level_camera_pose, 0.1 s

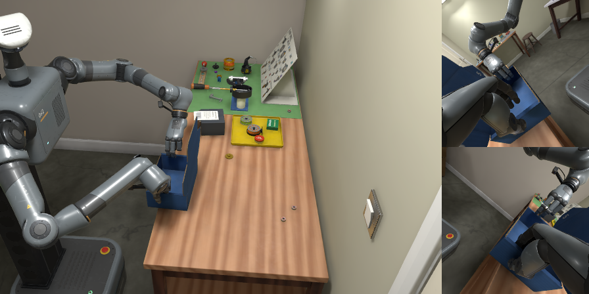R -197 1042 1052, 1 100 4, 4 -4 100, 4, tips 17 36 123, 24 57 124, 6 56 123, -14 43 57. L -166 991 1268, 0 100 -5, 15 4 99, 33, tips 17 -21 124, 26 -71 125, 6 -70 125, -13 -41 66. Base. Camera 1893, 2 61 80, 100 -3 0
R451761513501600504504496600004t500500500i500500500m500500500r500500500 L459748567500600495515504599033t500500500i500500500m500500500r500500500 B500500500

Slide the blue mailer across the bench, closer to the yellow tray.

R451762513500600504504496600000t502512495i499493497m500496497r500499500 L459752567500600496515504599013t500489500i499513500m500512500
